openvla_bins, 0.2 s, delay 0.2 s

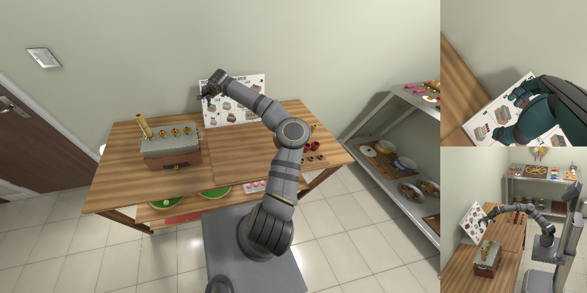R -67 -229 742, -7 49 87, -37 -82 44, 46, tips 13 10 105, 21 69 106, 5 68 105. Base. Camera 711, 0 -62 -79

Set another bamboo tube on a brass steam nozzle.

166 129 138 128 138 141 145 128 128 128 128 128 128 128 128 128 128 128 128
